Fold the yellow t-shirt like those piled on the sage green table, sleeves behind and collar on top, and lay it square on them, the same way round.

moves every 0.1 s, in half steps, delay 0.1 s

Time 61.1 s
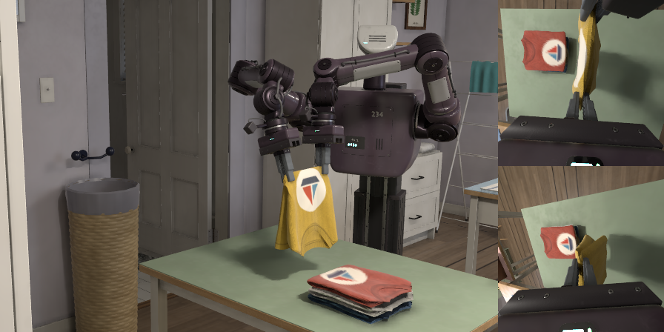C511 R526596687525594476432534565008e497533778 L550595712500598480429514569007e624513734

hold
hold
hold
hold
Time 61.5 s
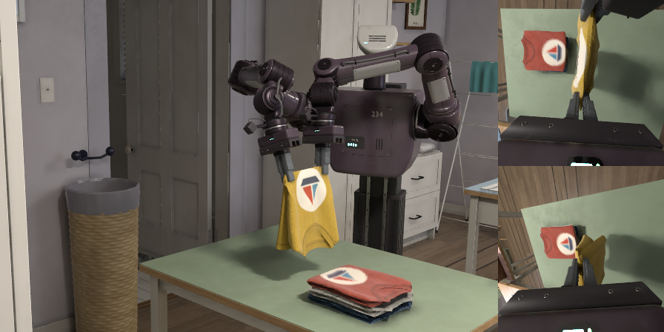C511 R526596687525594476432534565008e497533778 L550595712500598480429514569007e624513734

hold
hold
hold
hold
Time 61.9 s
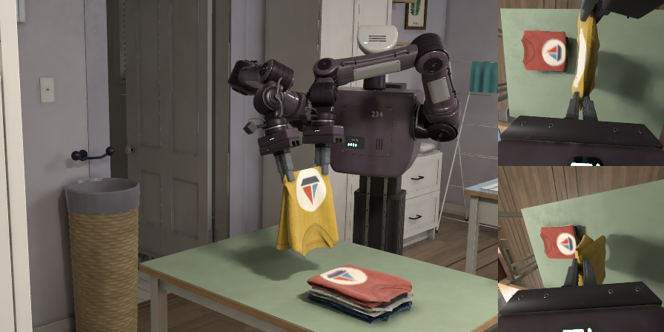C511 R526596687525594476432534565008e497533778 L550595712500598480429514569007e624513734

hold
hold
hold
hold
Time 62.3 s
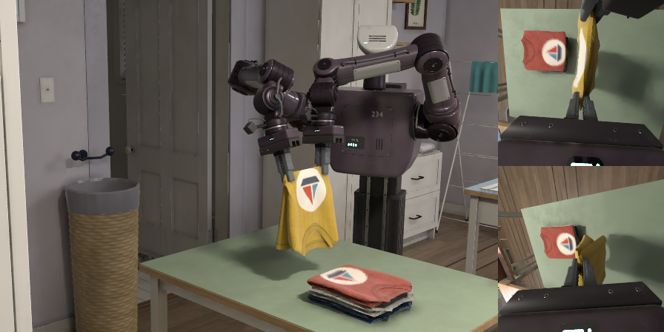C511 R526596687525594476432534565008e497533778 L550595712500598480429514569007e624513734

hold
B503504500
B509513500
B518524500
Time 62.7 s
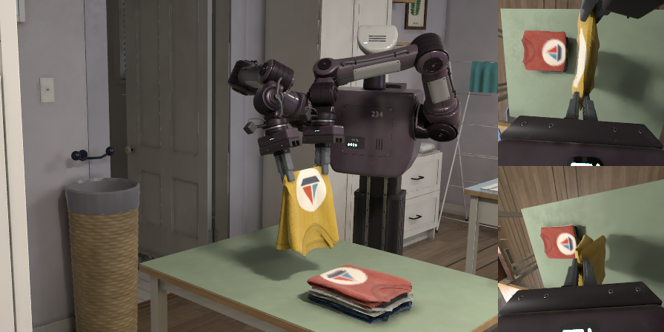C511 R526595687525594476432534565008e497533777 L550595712500598480429514569007e625513733

B526534501
B531542501
B535547501
B536548501
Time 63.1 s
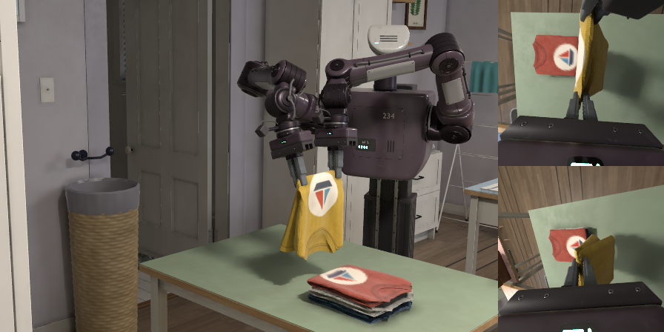C511 R535596671525594477432534565008e507533762 L560595696500598480429514569007e634513718

B535547501
B532543500
B528536500
R502498504 B521527501
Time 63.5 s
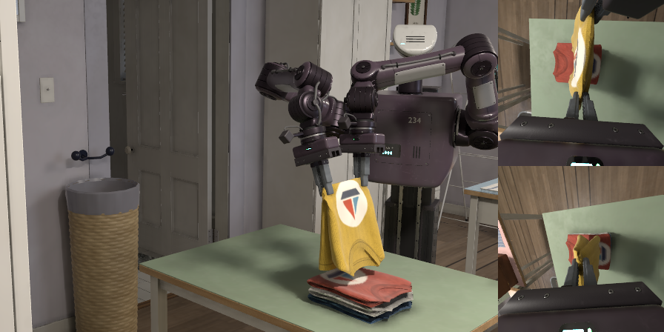C511 R549596649525594477432534565008e519533740 L573595674500598481428514569007e647513696

B513517501
hold
hold
hold
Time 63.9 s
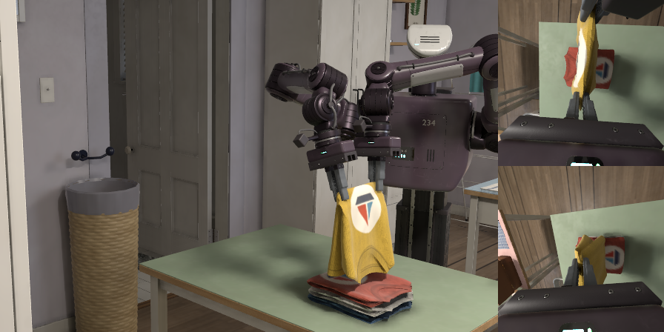C511 R555596639524594477432533565008e524533731 L579595664500598481428513568007e652512687

hold
hold
hold
hold
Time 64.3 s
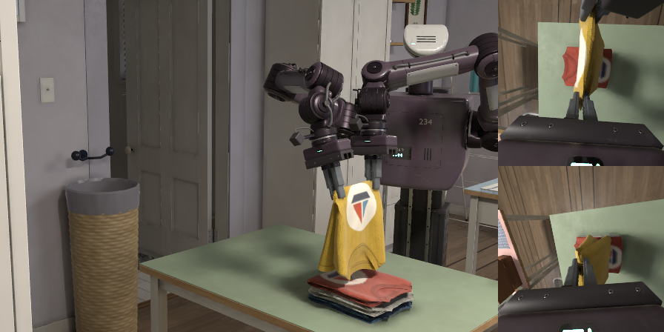C511 R553595641525594476432534565008e524533731 L577595666500598480428514568007e651513688

hold
L501498506
hold
hold
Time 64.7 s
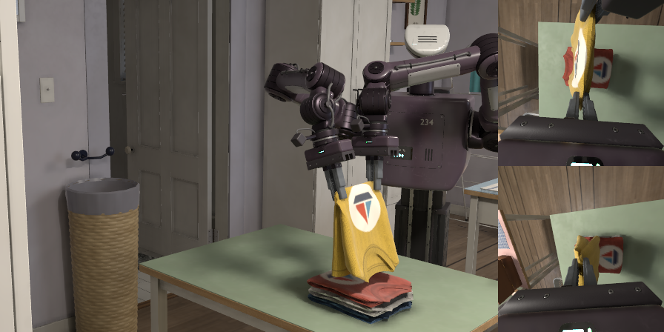C511 R554596640525594477432534565008e524533731 L578595665500598480428514568007e652513687

hold
hold
R508498499 L508498497
R514498495 L515498493
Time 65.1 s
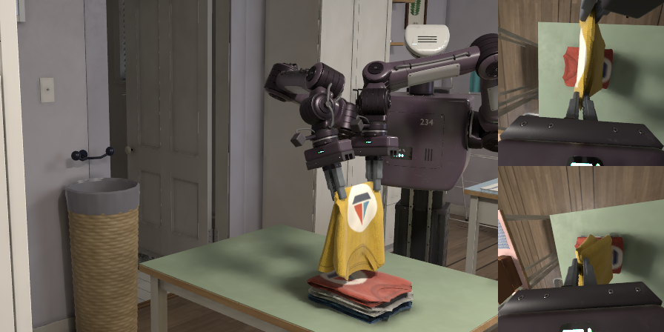C511 R554596640525594477432534565008e524533731 L578595665500598480428514568007e652513687

R521498488 L521498490
R525498484498500498500 L525498484498500498500
R530498480 L530498478
R532496477 L534498477
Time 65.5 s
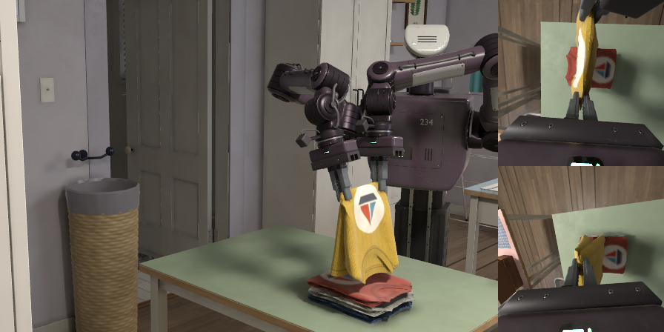C511 R557596637525594476432535565008e527534728 L581595662501598480428515568007e654513686

R541496471496500500500 L538498473498500498500
R547498468496500498500 L545498470496500498500
R547498468 L547500468e529498494
R545496468496500498500 L545500468498500498500e527498494
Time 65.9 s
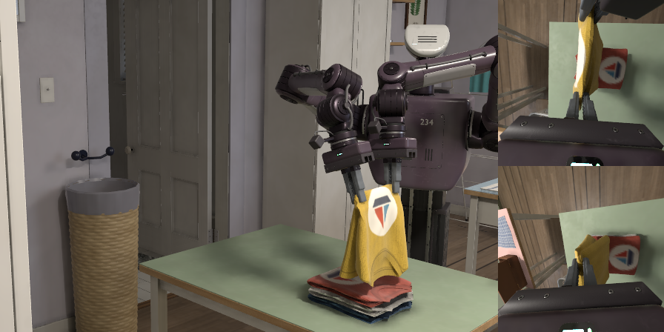C511 R565595631526593475433536564008e533534723 L589595656502598479429517568007e661512684

R545498468 L545498468e525500494
R543498469496502498500 L543498467496500498500
R543500469496500498497 L543500469496500498500
R541502469496500498500 L541502471498500498500
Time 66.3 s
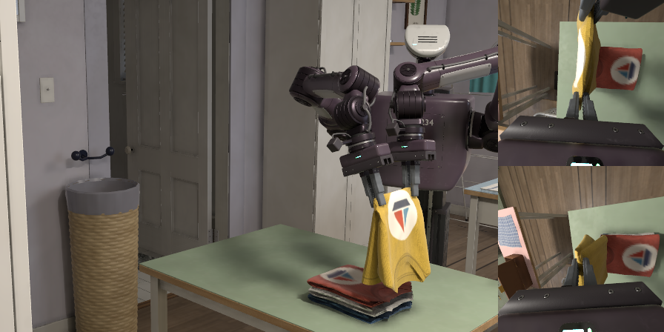C511 R575595623527592473433538564008e542535717 L598595648503597477429518568007e668512683

R538508473 L536508473498500498500
R532512479498500498500 L532514477498500498500
R525514484 L526514482498500498500
R519512488 L519512488
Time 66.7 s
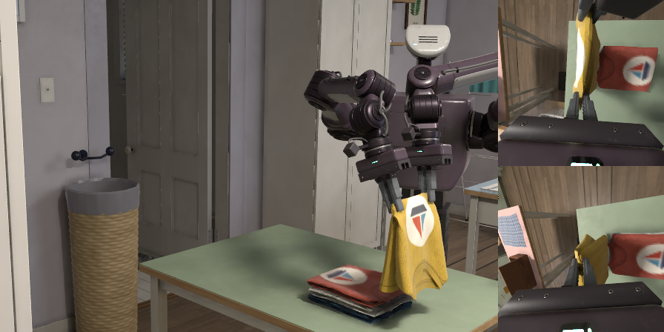C511 R583597616529592472434540564008e551538712 L607597642504597476429520568007e673513681

R515508491 L515508491
R510506495 L512504495
L506502499e494498501
Le490498501
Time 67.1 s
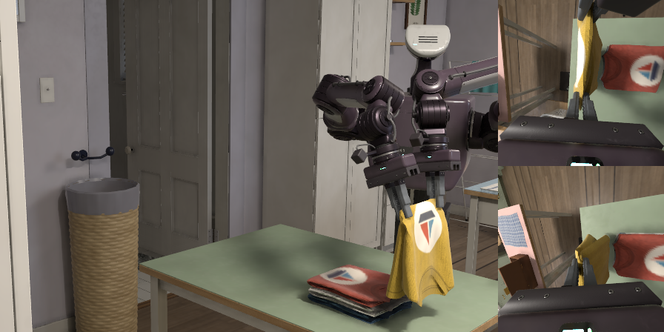C511 R587599613529592472434540563008e556540709 L610600639505597476429520568007e676514680

hold
hold
hold
hold
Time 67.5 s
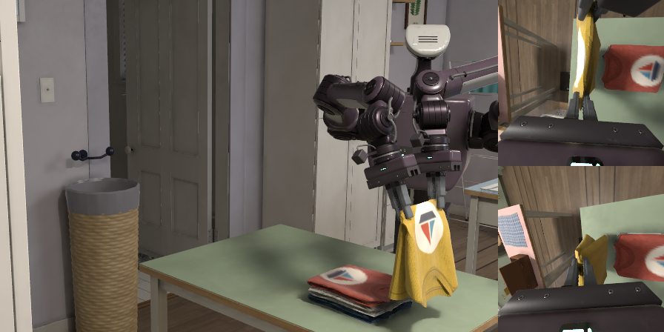C511 R587600613529592472434540563008e556540709 L610600639505597476429520568007e676513680

R500500506 L500498504
R497500508
L498498504
hold
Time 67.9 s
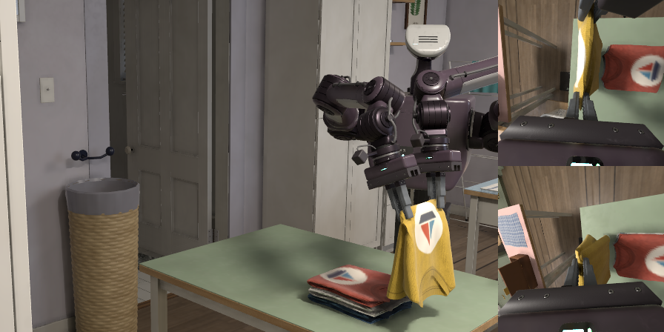C511 R587600613529592472434540563008e556540709 L610600639505597476429520568007e676513680

hold
hold
hold
hold
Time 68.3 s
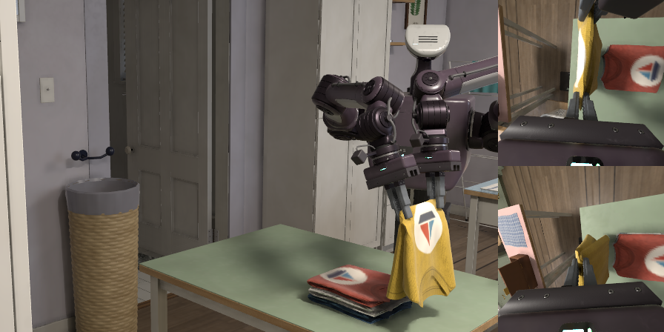C511 R586600613529592472434540563008e556540709 L610600639505597476429520568007e675513680

R500504506 L500504504
R500508506 L500508504
R500514504 L500514504
R500518504 L500518504
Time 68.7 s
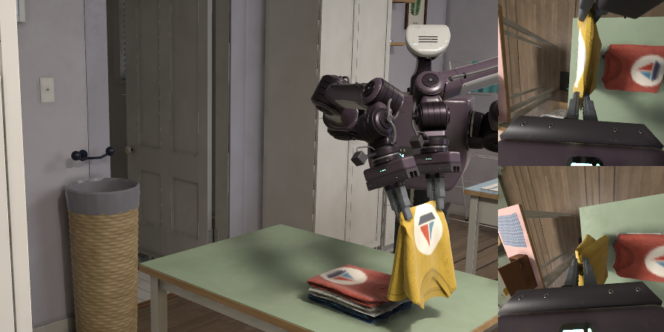C511 R586601614529592472434540563008e555540709 L610601639505597476429520568007e675514680

R500522506 L498522504
R497524508498500498500 L498522506498500498500
R495522510 L495522508
R491518511 L491520509
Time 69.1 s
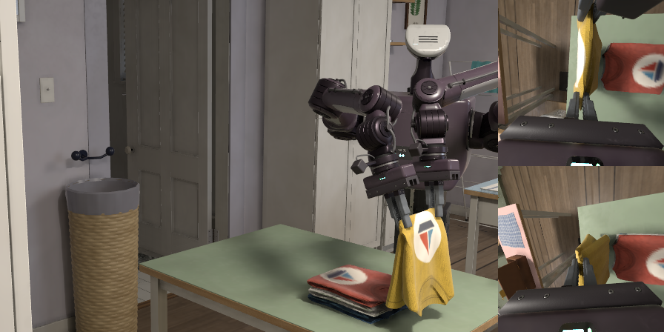C511 R586606614529591472434541563008e552543709 L610606639505597476429521568007e674516678

R487514517500500500500 L487516517
R480512522 L482510523
R474510528502500502500 L476508526498502498500
R471508532 L471508530e463500505
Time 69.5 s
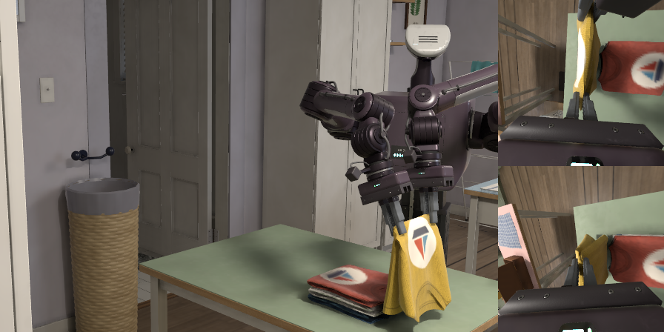C511 R583610616529591472434541563008e546544711 L607610642506597475430521568007e672517677

R471508530 L471510530
R474510528 L474510528498500500500
R478512528502500500500 L476510526
R478512526 L478510524
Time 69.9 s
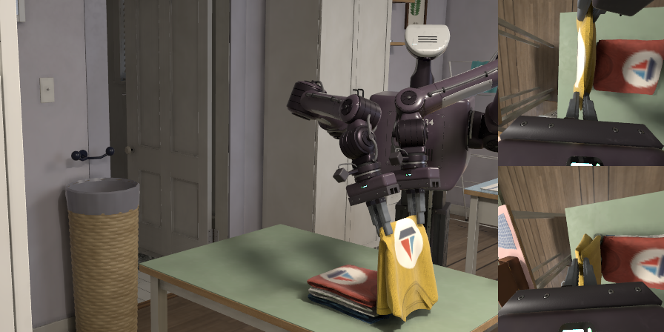C511 R577612622528592473434539564008e538544715 L601612648506596474430523568007e665517678

R478510524502500502500 L478512524
R478510524 L478512524498500498500
R476512526 L478512524
R476512526 L476512524
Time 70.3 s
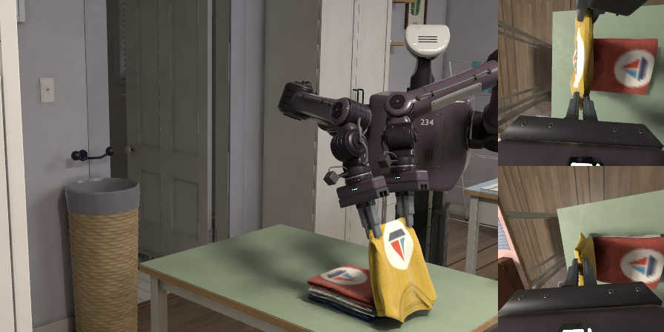C511 R572615627527593474433538564008e532545718 L596615653507596474430524568007e659519678

R478512524502500502500 L478512524
R480514522 L480514524e469508505
R480514522 L480514522e469508507
R482516523e485500513 L480514520
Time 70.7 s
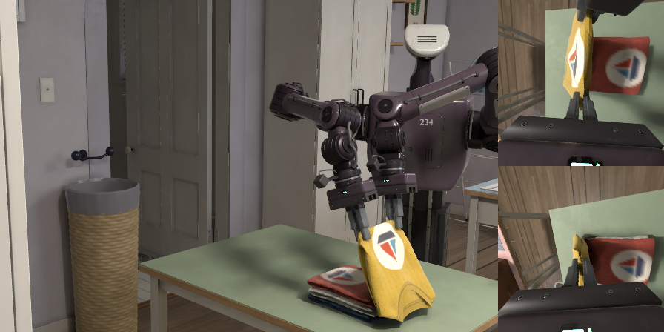C511 R567618632526593475433537565008e527546722 L590618658507596473431524568007e653520679

R480516522502500500500e487502511 L480516520
R480516520502500502500 L482518521
R482520521 L482520521
R482520521 L484520519
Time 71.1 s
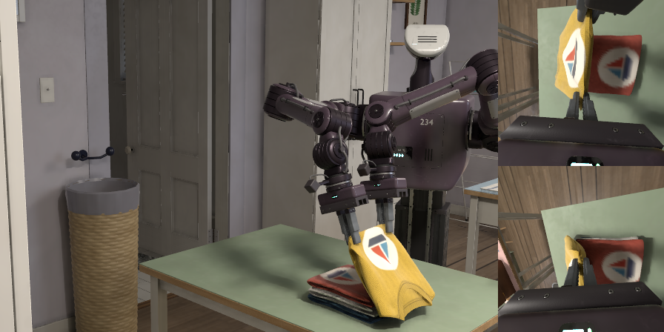C511 R562622637526593476433535565008e523547725 L586622662507596473431524568007e648523680

R484520521 L484522519
R484522519502500502500 L482522519
R484524519 L482522519498500500500
R483524517 L484524519
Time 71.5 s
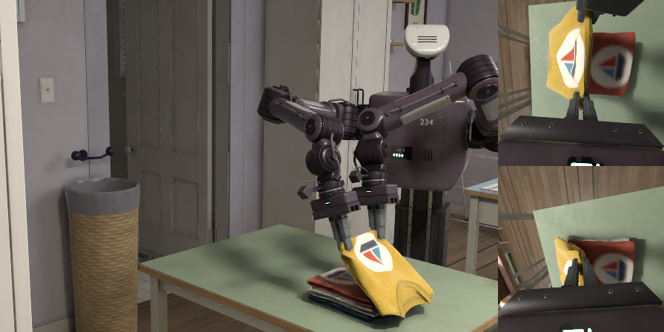C511 R558627641525594476433535565008e519549729 L581627666507596473431524568007e643526680

R485522517 L487524517
R487522517 L487524517
R489522515 L489522515
R489520513502500502500 L491520513
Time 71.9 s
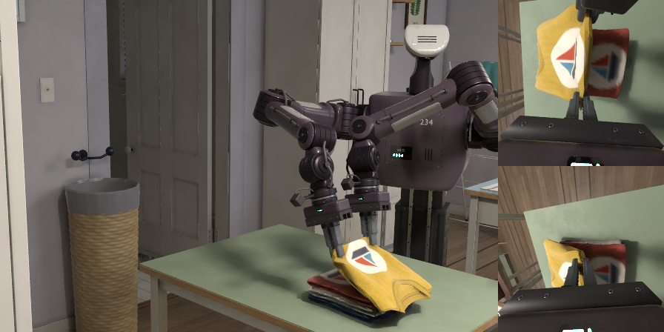C511 R554632644525594476433534565008e516551731 L577633669508596473431525568007e637530681

R491516511 L493516509e486526495
R495514510 L495514508e491526491
R497512508 L498510506
R498506506 L498506506
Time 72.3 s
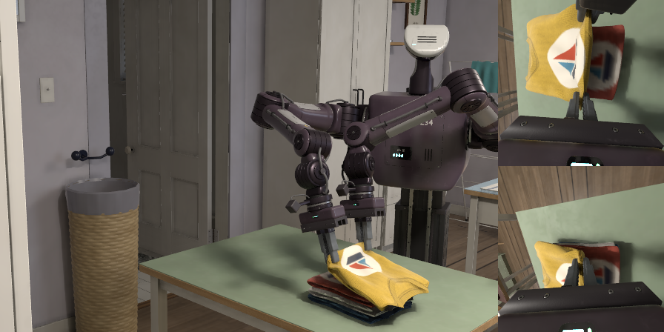C511 R551637646524594477432533566008e515553733 L575637671508596473430525568007e634534681

R500502504
L502500502
hold
hold
hold
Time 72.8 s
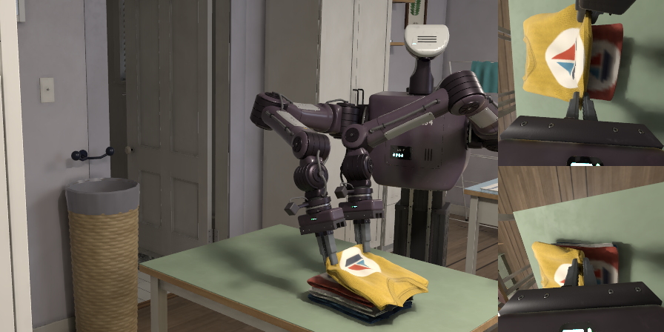C511 R551638647524594477432533566008e514554733 L574638672508596473431525568007e634535681

hold
R504496500 L504498500
R504496498
hold
L504498500
hold
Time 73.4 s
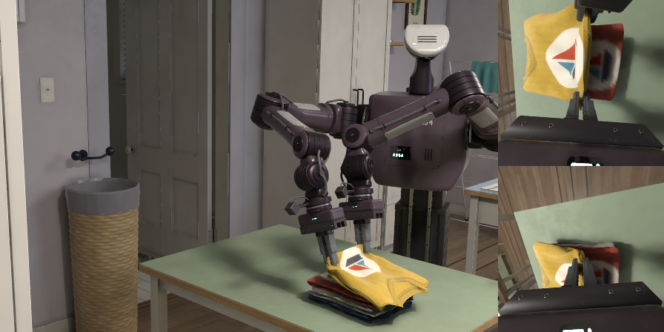C511 R551638646524594477432533566008e514554732 L575638672508596473431525568007e634535681

hold
Le499512494
Le501524486
Le503530482
R502500502 L502500502
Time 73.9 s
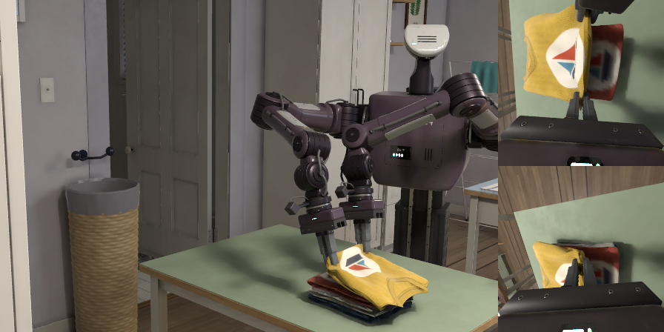C511 R551638646524594477432533566008e514554733 L575638672508596473430525567007e634537679

R500502504 L500502504
R498504506 L498504506
R495508508 L495508508
R493512509 L493512509500498498500
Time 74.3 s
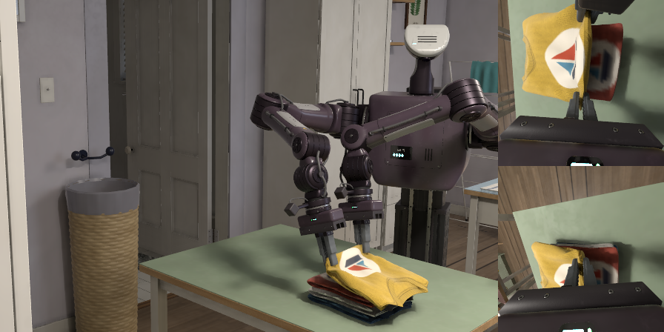C511 R551638647524594477432533566008e514554733 L574639672508596473431525568007e634540678

R491512509 L493514511
R491512511 L493512511
R491512513 L491512511498500500500
R491512513500498502500 L491512513
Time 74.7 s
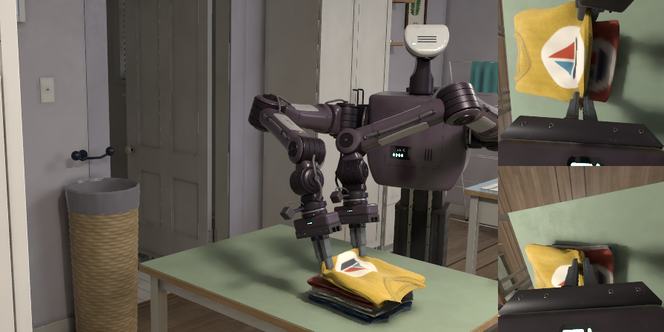C511 R548641649524594477432533566008e513555735 L572641674509596473430525567007e631542680

R491512513 L491512513
R489512513 L491512511498500498500
R487512513 L491510513
R489508513 L489508513
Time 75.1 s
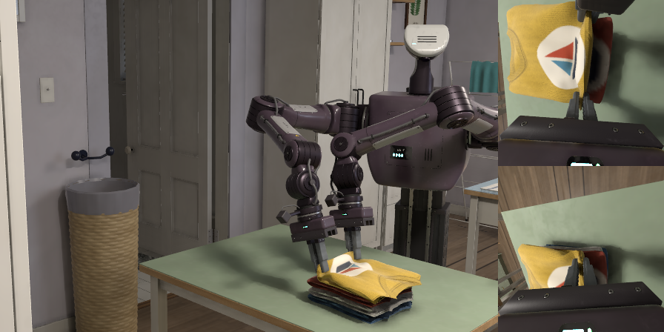C511 R546645651523595478431532565008e511557737 L569645677510596472430527567006e627545682

R491506511 L491508511
R495506510 L495506510498500500500
R497504508 L497504508e492516503
R498502506 Le496518498
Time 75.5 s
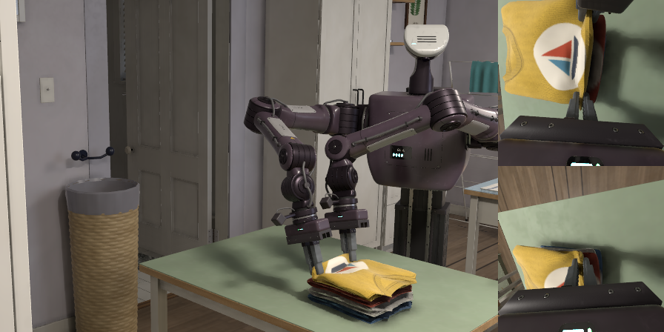C511 R543647653523595477431532565008e510557739 L567646679510595471430528566007e624547684

L500500502
hold
hold
hold
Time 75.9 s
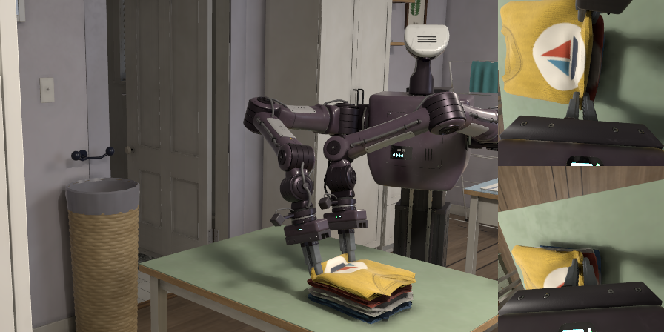C511 R543647654523595477431533565008e509558739 L566647679510595471431528566007e624549684

L502500504
R502500504 L501500506
R501502508500502500500 L501502508502500502500
R501502508 L501502508
R501502508 L501502508
